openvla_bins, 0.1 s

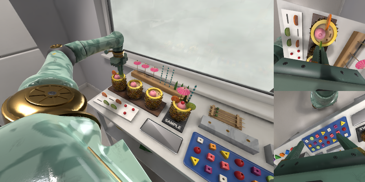R 352 244 203, 0 73 68, -62 -53 57, 110. L -108 -127 720, 1 73 68, 59 -56 59, 3. Base. Head 52 42. Camera 568, 0 -74 -68

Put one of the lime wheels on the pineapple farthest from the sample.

128 128 128 128 128 128 255 129 128 130 128 128 128 0 128 128 128 128 128
